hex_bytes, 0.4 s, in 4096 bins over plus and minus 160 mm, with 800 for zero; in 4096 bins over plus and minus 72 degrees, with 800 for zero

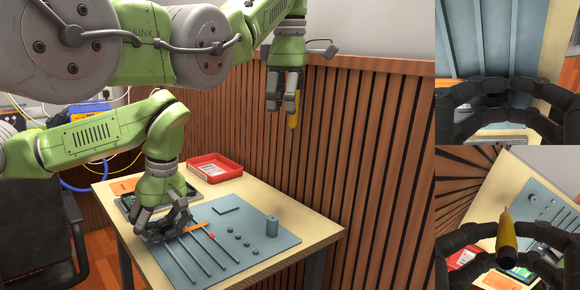R 134 157 630, 0 100 0, -38 0 -93, 11, tips 19 -14 130, 18 13 131, -18 6 130, -18 -6 130. L -118 387 546, -10 99 8, -84 -4 -54, 2, tips 19 10 131, 18 -9 130, -18 -5 129, -18 5 128. Base. Camera 1218, 0 34 94, 100 0 0

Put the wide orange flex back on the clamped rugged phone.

800800800800800800FFF8008008008008008008008008008008008007F18037CC800800800FEC8007EC7F280081C7EB8008167EF8007EE7F6800800800
